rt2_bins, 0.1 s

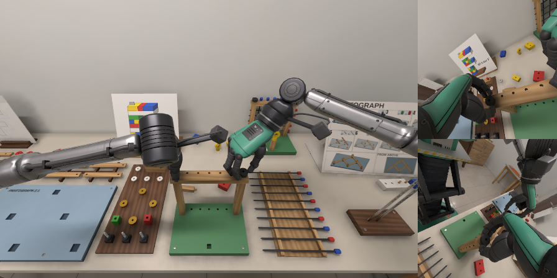R 422 -91 993, 0 0 -100, -39 92 0, 26, tips 16 26 124, 24 66 126, 6 67 126, -10 40 66, -22 39 59. L 421 90 994, 0 1 -100, -96 -29 0, 26, tips 15 -26 124, 24 -66 126, 6 -68 125, -10 -40 66, -22 -39 60. Base. Head 0 35. Camera 123 0 1355, 77 0 -64, 0 -100 0

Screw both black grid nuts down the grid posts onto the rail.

0 128 128 128 128 128 120 206 128 129 128 128 128 128 128 128 128 128 128 128 128 128 128 128 128 128 128 128 120 203 128 128 128 128 128 128 128 129 128 128 128 128 128 128 128 128 128 128 128 128
